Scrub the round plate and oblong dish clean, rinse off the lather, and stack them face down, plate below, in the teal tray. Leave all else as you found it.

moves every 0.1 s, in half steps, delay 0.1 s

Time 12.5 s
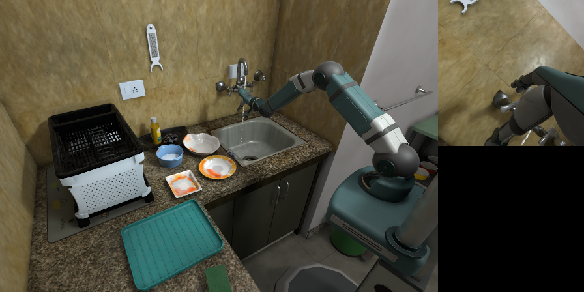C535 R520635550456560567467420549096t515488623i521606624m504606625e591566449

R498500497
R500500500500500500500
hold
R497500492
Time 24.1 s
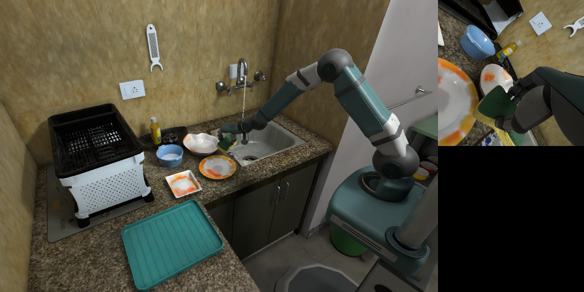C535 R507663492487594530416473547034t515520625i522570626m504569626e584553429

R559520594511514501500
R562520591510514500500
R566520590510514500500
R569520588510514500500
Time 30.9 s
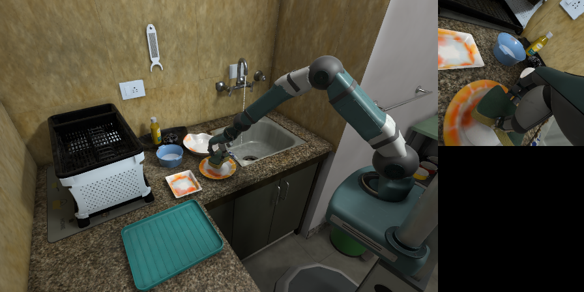C535 R498670467505600497415506553034t515520625i522570626m504569626e576556423

R534556481486500476500
R517560492
R508554501
R515536519499504498500
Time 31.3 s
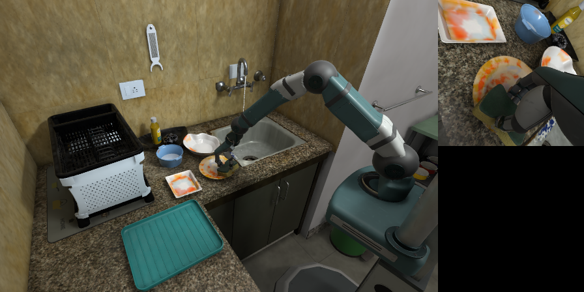C535 R506681463523596486418527550034t515520625i522570626m504569626e573561425

R520520532499508498500
R507514509500502500500
R489514476500494500500t500510499
R477512455500490500500
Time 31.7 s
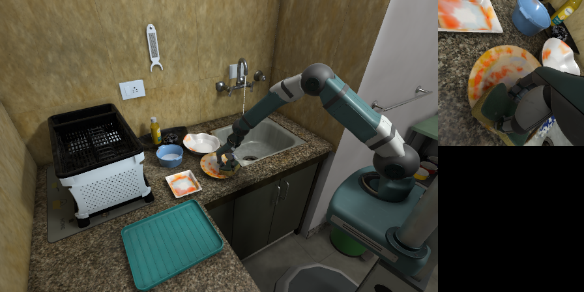C535 R508683466523596485419527552035t515517625i522566626m504567625e573563427

R474512454500490500500
R494512487500496500500
R516512523500506500500
R529512543500510500500
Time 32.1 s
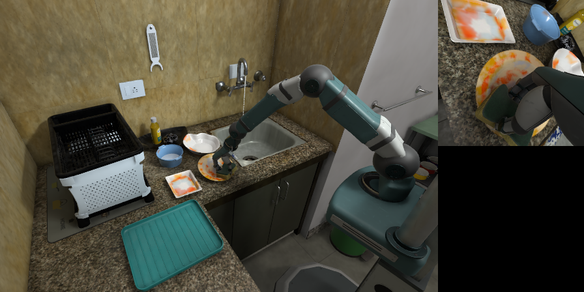C535 R504684460524596487417527548035t513517625i521566626m504567625e571563424

R529512543499510498500
R510512513499502498500
R487512477500494500500
R475512456500490500500
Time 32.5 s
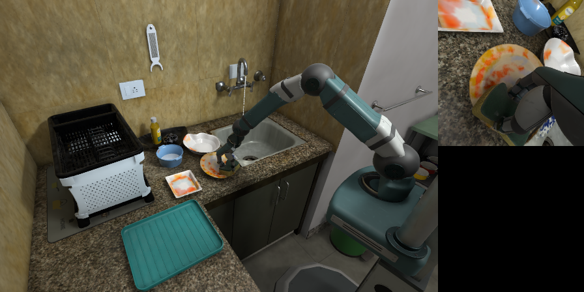C535 R508684465523596485419528552035t515516625i522566625m504567625e573563427

R477512455500490500500
R494512487500498500500
R515510522500506500500
R528510542500510500500
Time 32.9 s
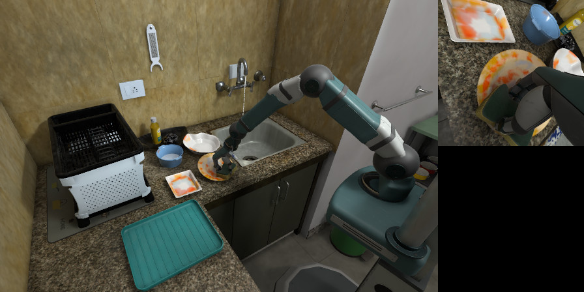C535 R504684460524596487417527548035t513517625i521566625m504567625e571563424

R529512543499510498500
R510512513499502498500
R487512477500494500500
R477510457500490500500
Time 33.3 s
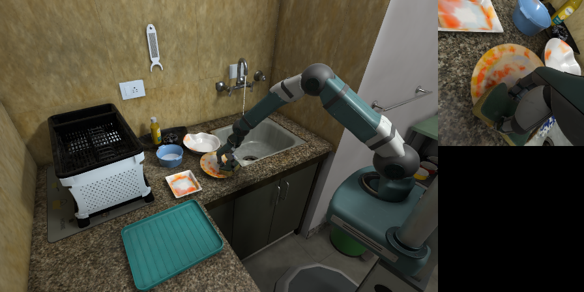C535 R508684465523596485419528552035t515516625i521565625m504567625e573563427

R475510456500490500500
R494510487500496500500
R514510517500504500500
R516510523499506498500
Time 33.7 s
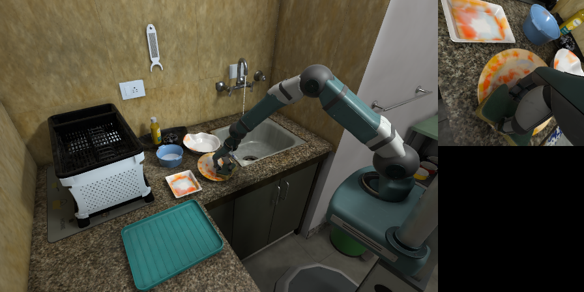C535 R504684460524596487417527548035t513517625i521566625m504567625e571563424

hold
hold
hold
hold
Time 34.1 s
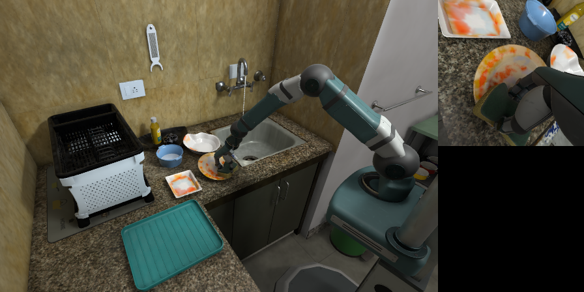C535 R506684462524596486418528550035t515516625i522566625m504567625e572563426

R516512523500506500500
R524512537500508500500
R511512514500502500500
R488512479500494500500
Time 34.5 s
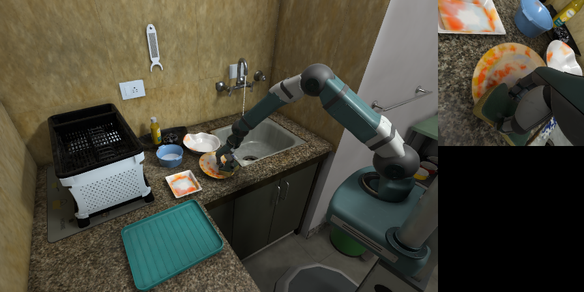C535 R508684465523596485419527553035t515516625i522565625m504567625e573563427

R475512456500490500500
R474512454500490500500
R494512487499498498500
R515512522499506498500
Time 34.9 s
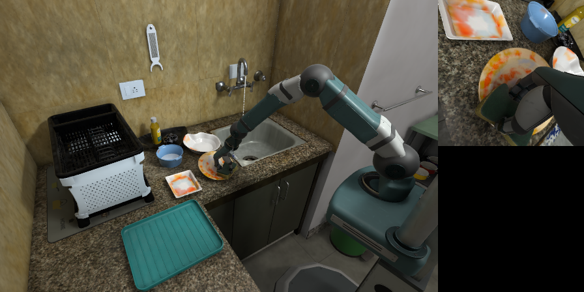C535 R504684460524596487417527548034t513517625i521566625m504566625e571563425

R528512542500510500500
R529512543500510500500
R510510513499502498500
R487510477499494498500
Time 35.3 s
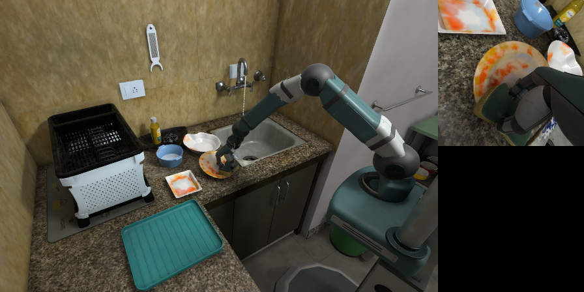C535 R508684465523596485419527553034t515516625i522565625m504567625e573563427

R475510456500490500500
R475512456500490500500
R494510487499496498500
R515510522499506498500
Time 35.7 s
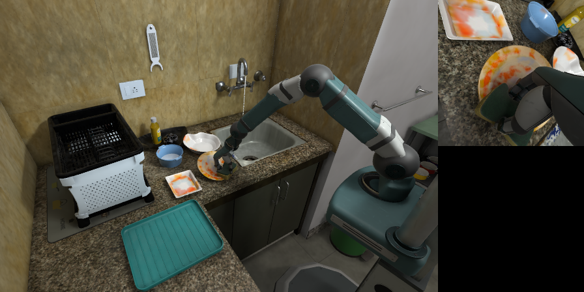C535 R504684460523596487417527548034t513517625i521566625m504566625e571563424

R526510543500510500500
R527510545500510500500
R508510514499502498500
R487510477499494498500
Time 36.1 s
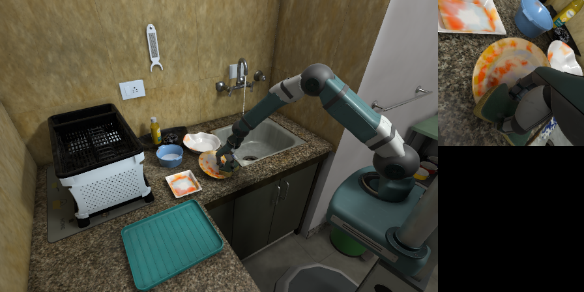C535 R508684465523596485419527552034t515516625i522565625m504567625e573563427

R475510456500490500500
R476510453500490500500
R494510487499496498500
R515510522499506498500
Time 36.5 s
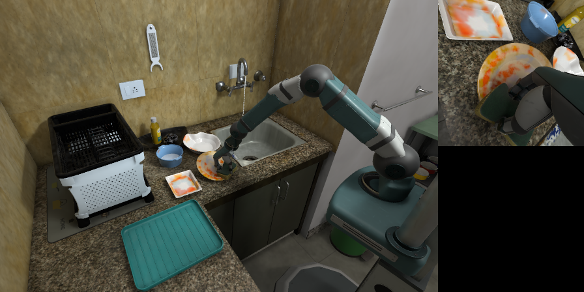C535 R504684460523596487417527548035t513517625i521566626m504567625e571563424

R528510545499510498500
R527510545500510500500
R510510513500502500500
R489508476499494498500
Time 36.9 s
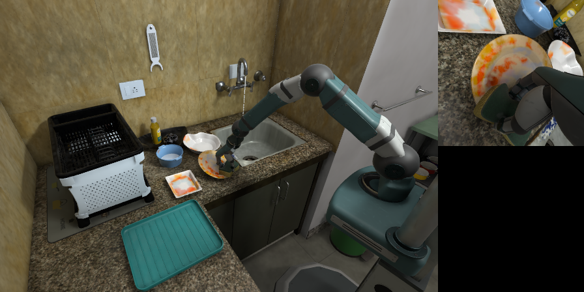C535 R508684466523596485419527552034t514516625i522565625m504567625e573563427

R475508456499490498500
R474510454500490500500
R494510487500498500500
R515510522499506498500
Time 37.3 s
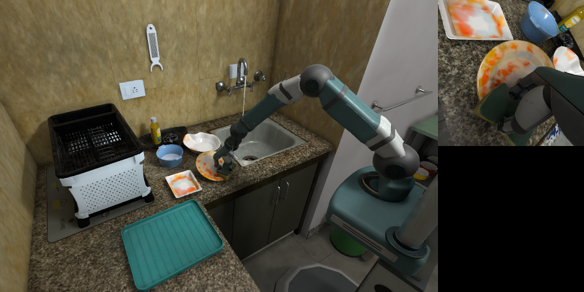C535 R504684460523596487417527548035t514517625i521567626m504566625e571563424

R526510543499510498500
R527510545499510498500
R510508513499502498500
R487508474500494500500
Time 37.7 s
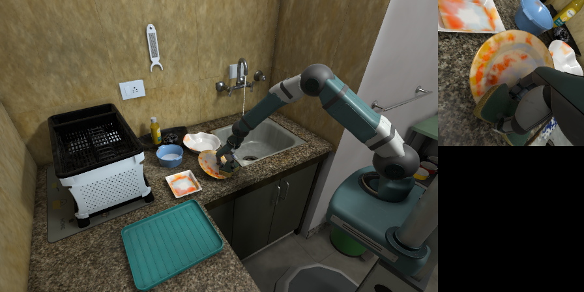C535 R508684466523596485419527553035t514517625i522566625m504567625e573563427

R474508454500490500500
R474508454499490498500
R493508488499496498500
R513502520499504498500
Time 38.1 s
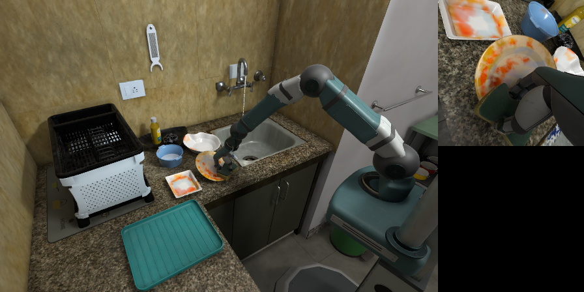C535 R504684460524596487417527548035t514517625i521567626m504566625e571563424

R516464523499506498500
R507428512
R501438502
hold
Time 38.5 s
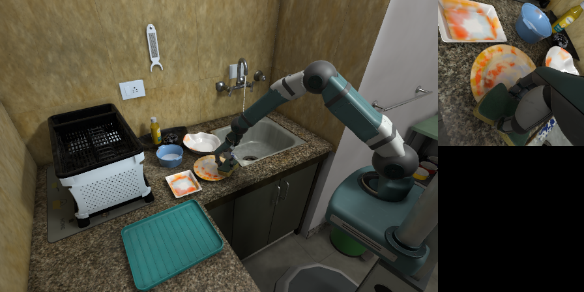C535 R506677463524596486418528550036t514517625i522569626m504569626e575559424

hold
hold
hold
hold
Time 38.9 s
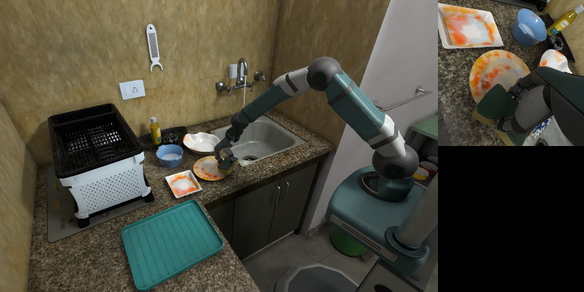C535 R506674462524596486418528550036t515518625i522569626m504569626e576557423

R501500502
hold
hold
R462500481495520509500
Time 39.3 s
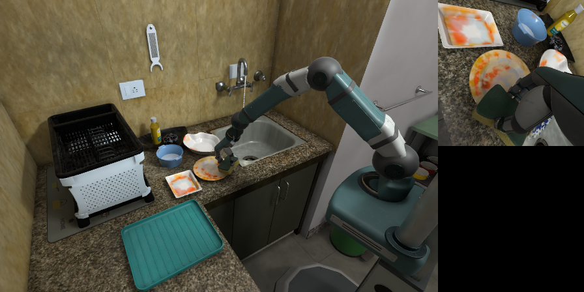C535 R506674463524596486418528550036t515518625i522569626m504569626e576557423

R427502463488536517500
R425518463486536518500
R445536472491528515500
R470552485495516509500
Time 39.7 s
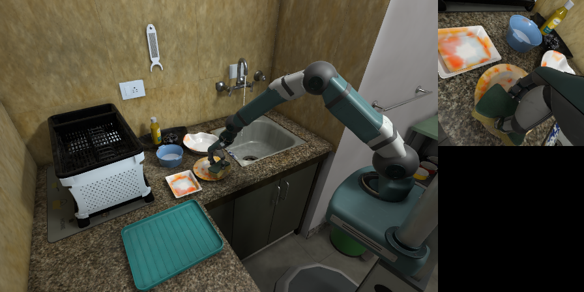C535 R495675457512596476427525563036t515518625i522569626m504569626e571560422

R493554495
R522538503500504500500
R542520508500504500500
R517514502500500500500
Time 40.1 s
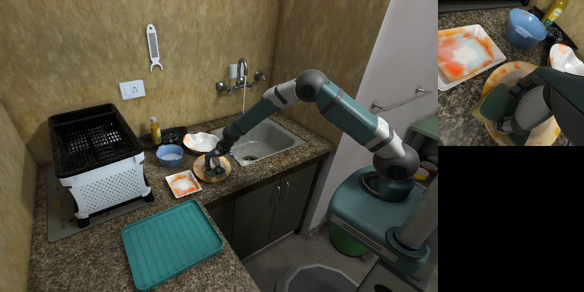C535 R492683455506596473431523568036t516517625i522568626m504567625e568565422

R479514493499496498500
R456514489499494498500
R454512488500494500500
R492512496
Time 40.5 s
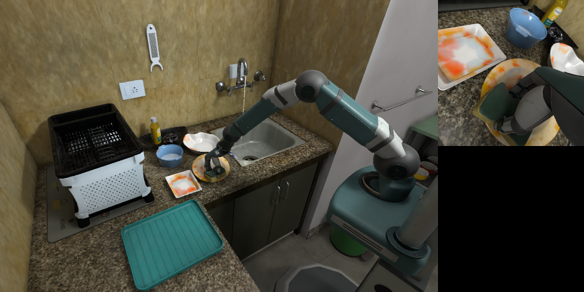C535 R490684455506596473430523568036t514516625i521568626m504566625e567567422

R532512505500502500500
R557512511499506498500
R557512511499506498500
R521512501499500498500
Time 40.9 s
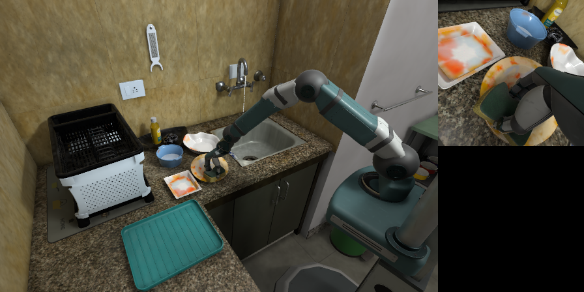C535 R493684455505596473431523569035t516517625i522569626m504567625e568565422

R478512492499496498500
R454512487499492498500
R454510487
R492510493500498500500
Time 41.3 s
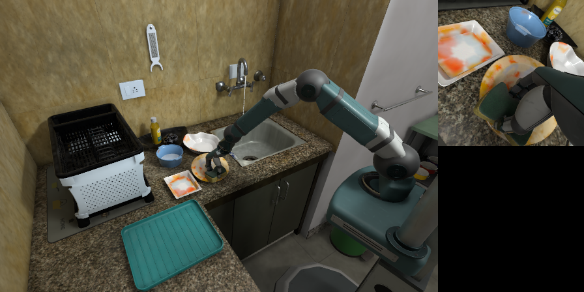C535 R491684455506596473430523568035t515517625i521568626m504566625e567566422

R534510504500502500500
R557512511500506500500
R557512511
R521510501
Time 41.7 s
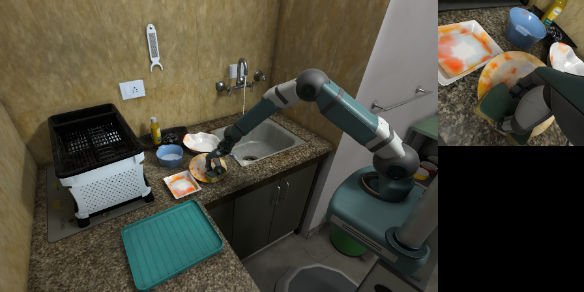C535 R494684455505596473431523569035t516518625i522568626m504567625e569565422

R478510492499496498500
R454510487500492497500
R454510488
R491510495499498498500
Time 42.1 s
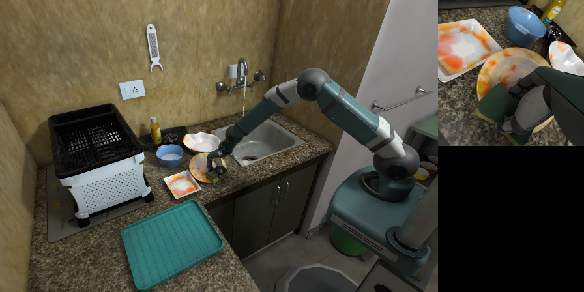C535 R493684455506596474430523568034t515517625i521567626m504565624e568566422

R527510502499502498500
R531510504
R518510501
R507508499499500498500
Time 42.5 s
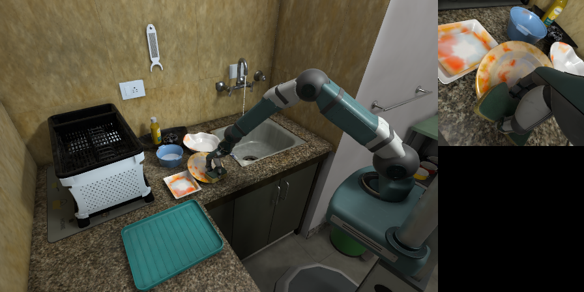C535 R493684454506596473430523568035t515517625i522568626m504567625e568565422

hold
R508510501
R528512506499502498500
R543512509499504498500
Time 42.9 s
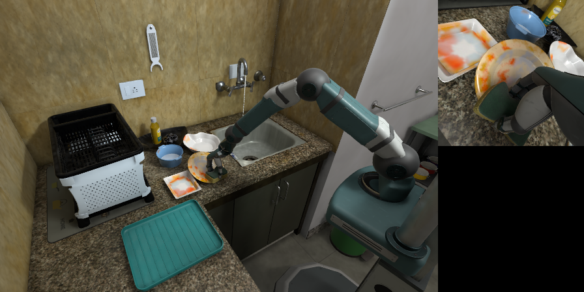C535 R494684454506596473431523568035t515518625i522568626m504567625e568565422

R518512501499502498500
R478510492499496498500
R453510486500492497500
R453510486
